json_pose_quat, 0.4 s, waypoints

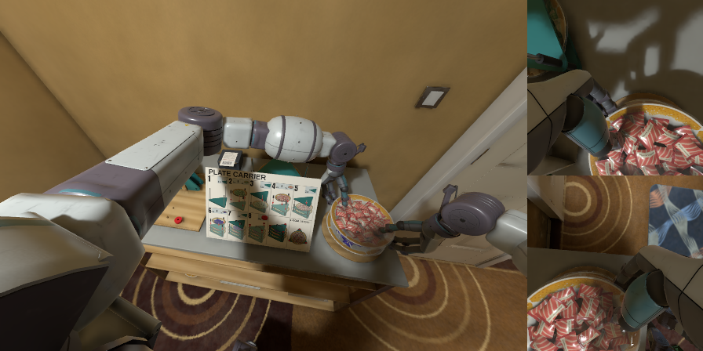R 550 -270 114, 19 68 -71, -18 -68 -71, 22, tips 21 40 152, 30 84 155, 6 82 155. L 635 -102 113, -42 -57 -70, -42 -57 71, 22, tips 21 -38 153, 30 -81 155, 5 -80 155. Base. Head 22 46. Camera 121 30 707, 65 26 -72, 37 -93 0
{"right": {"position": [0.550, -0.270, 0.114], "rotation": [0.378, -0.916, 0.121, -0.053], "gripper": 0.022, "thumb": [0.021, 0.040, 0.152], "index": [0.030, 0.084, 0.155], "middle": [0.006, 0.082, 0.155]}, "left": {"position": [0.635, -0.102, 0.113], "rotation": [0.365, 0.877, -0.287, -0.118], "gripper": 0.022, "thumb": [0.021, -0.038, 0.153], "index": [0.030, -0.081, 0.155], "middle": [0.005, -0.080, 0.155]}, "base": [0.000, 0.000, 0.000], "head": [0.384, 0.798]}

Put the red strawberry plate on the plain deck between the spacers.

{"right": {"position": [0.603, -0.248, 0.180], "rotation": [0.376, -0.918, 0.119, -0.048], "gripper": 0.008, "thumb": [0.022, 0.048, 0.150], "index": [0.030, 0.074, 0.153], "middle": [0.006, 0.077, 0.153]}, "left": {"position": [0.679, -0.076, 0.178], "rotation": [0.362, 0.878, -0.290, -0.118], "gripper": 0.007, "thumb": [0.023, -0.048, 0.150], "index": [0.030, -0.070, 0.152], "middle": [0.006, -0.073, 0.152]}, "base": [0.000, 0.001, 0.001]}
